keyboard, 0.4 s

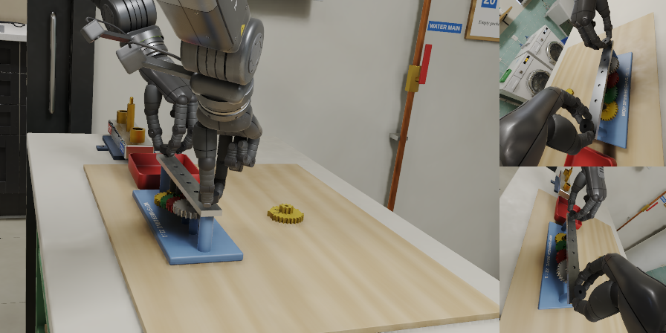R -25 253 747, 0 100 1, 11 -1 99, 18, tips 14 30 124, 24 63 126, 7 62 126, -10 42 56, -22 41 51. L -104 252 956, 1 100 1, -86 1 50, 17, tips 16 -29 125, 25 -60 126, 7 -63 126, -10 -43 56, -22 -42 51. Base. Camera 355, 3 28 96, 99 -10 0

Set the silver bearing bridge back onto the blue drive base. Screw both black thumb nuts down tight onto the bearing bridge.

R> a1 e17 x15 L> w1 e18 x15
